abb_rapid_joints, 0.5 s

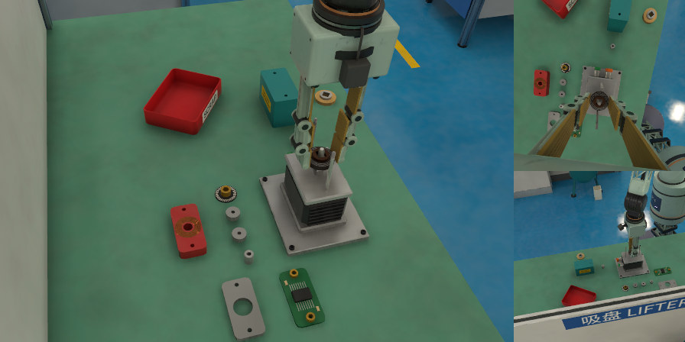R joints -38 36 118 0 26 -128, 554 412 155, 0 0 -100, -25 -97 0, 47. Torso joints 166. Base. Camera 102 818 732, 58 -36 -73, -50 -87 3
MoveAbsJ [-38.2,35.8,117.9,0.1,26.1,-127.6], vmax, fine, tool0;
g_MoveTo 46.5;
Set_torso [166.4];
Set_base [0.0,0.0,0.0];

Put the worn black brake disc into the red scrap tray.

MoveAbsJ [-38.0,31.1,115.4,0.1,33.4,-128.2], vmax, fine, tool0;
g_MoveTo 41.0;
Set_base [-0.2,0.0,0.0];
